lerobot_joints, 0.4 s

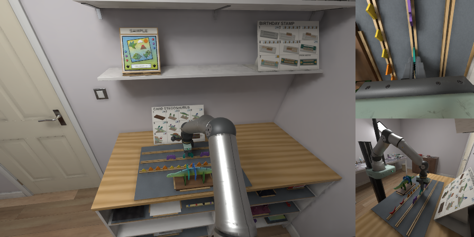R joints 11 56 19 77 -21 50 -76, 665 3 880, 0 0 -100, 100 0 0, 4. Torso joints 571. Base. Camera 21 139 1603, 83 -10 -55, -12 -99 0
{"j1.pos": 11.0, "j2.pos": 55.6, "j3.pos": 18.8, "j4.pos": 77.4, "j5.pos": -20.6, "j6.pos": 50.3, "j7.pos": -76.4, "grip.pos": 3, "t1.pos": 571.1, "forward.pos": 0.0, "left.pos": 0.0, "turn_left.pos": 0.0}

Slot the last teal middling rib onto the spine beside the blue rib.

{"j1.pos": 11.0, "j2.pos": 55.3, "j3.pos": 18.9, "j4.pos": 77.6, "j5.pos": -20.5, "j6.pos": 50.4, "j7.pos": -76.4, "grip.pos": 0, "t1.pos": 571.1, "forward.pos": 0.0, "left.pos": -0.1, "turn_left.pos": 0.0}
